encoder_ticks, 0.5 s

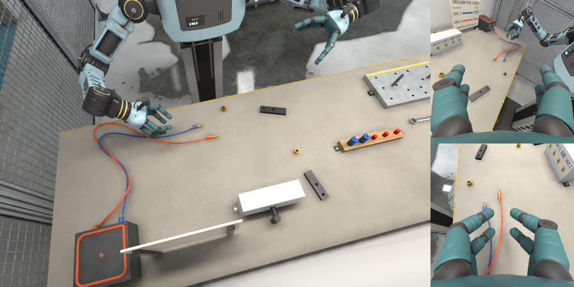R joints 14 53 -2 110 -82 89 -145, 439 -234 158, 10 71 -70, 99 -15 0, 24, tips 19 -20 131, 19 20 131, -19 21 131, -19 -20 131. L joints -26 52 52 120 -48 90 -126, 338 297 285, 24 -91 -35, -87 -36 33, 112, tips 19 66 131, 19 -66 131, -19 -66 131, -19 66 131. Torso joints 731. Base. Camera 889 -145 828, -44 8 -89, 24 97 -3
2205,2646,2029,3301,1114,3064,403,24,19,-20,131,19,20,131,-19,21,131,-19,-20,131,1749,2635,2634,3409,1507,3075,614,112,19,66,131,19,-66,131,-19,-66,131,-19,66,131,731,0,0,2048

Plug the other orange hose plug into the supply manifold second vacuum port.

2203,2646,2032,3297,1117,3065,397,24,19,-20,131,19,20,131,-19,21,132,-19,-21,131,1749,2637,2633,3414,1506,3071,618,112,19,66,131,19,-66,131,-19,-66,131,-19,66,131,731,3,94,2048
